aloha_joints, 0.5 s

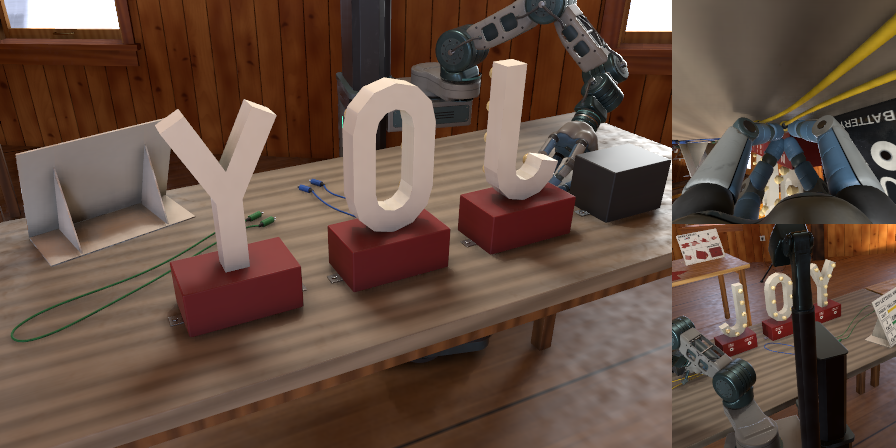R joints 82 -33 51 93 61 22 19, 131 -637 27, -64 -49 -59, 7 -80 60, 5, tips 0 -14 157, 20 0 159, 0 10 155, -10 0 155. Torso joints 535. Base. Camera -519 -1785 599, 13 87 -47, 99 -16 -3
[1.424, -0.571, 0.898, 1.629, 1.063, 0.390, 0.338, 0.03, 0.000, -0.014, 0.157, 0.020, 0.000, 0.159, 0.000, 0.010, 0.155, -0.010, 0.000, 0.155, 0.535, 0.000, 0.000, 0.000]

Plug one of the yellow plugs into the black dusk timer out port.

[1.423, -0.569, 0.909, 1.625, 1.059, 0.386, 0.343, 0.00, 0.000, -0.001, 0.150, -0.004, 0.000, 0.146, 0.000, -0.003, 0.147, 0.003, 0.000, 0.147, 0.535, 0.000, 0.000, 0.000]
